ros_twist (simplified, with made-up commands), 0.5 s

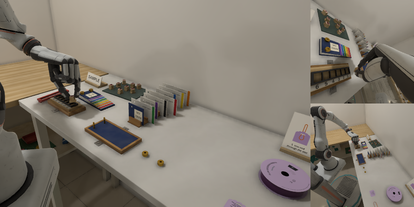R 484 -102 90, -33 -19 -93, -3 -98 21, 0, tips 30 49 177, 30 83 180, 8 57 91, -14 53 84, -30 53 77. Base. Camera -332 -272 444, 88 -17 -44, -17 -98 4

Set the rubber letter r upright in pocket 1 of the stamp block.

twist: {linear: {x: 0.026, y: 0.008, z: 0.013}, angular: {x: -0.07, y: 0.05, z: 0.70}}
gripper: {position: 0.000}
thumb: {thumb_x: 0.000, thumb_y: 0.000, thumb_z: 0.000}
index: {index_x: 0.000, index_y: 0.000, index_z: 0.000}
middle: {middle_x: 0.000, middle_y: 0.000, middle_z: 0.000}
ring: {ring_x: 0.000, ring_y: 0.000, ring_z: 0.000}
little: {little_x: 0.000, little_y: 0.000, little_z: 0.000}
cmd_vel: {linear: {x: 0.000, y: 0.000}, angular: {z: 0.000}}
